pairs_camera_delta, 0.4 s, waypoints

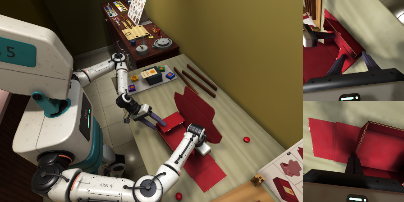R 245 273 881, 25 57 78, -56 -57 59, 2. L 43 143 953, 72 56 40, -65 36 67, 70. Base. Camera 874, -11 -67 -74

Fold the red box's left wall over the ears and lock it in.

R: position x=+2 y=+11 z=+10 rotation rx=-0.1 ry=-0.8 rz=-0.2 grip=-2 | L: position x=+3 y=-2 z=+3 rotation rx=+1.8 ry=-5.5 rz=+5.3 grip=-1 | base forward=+0 left=+0 turn_left=+0.0
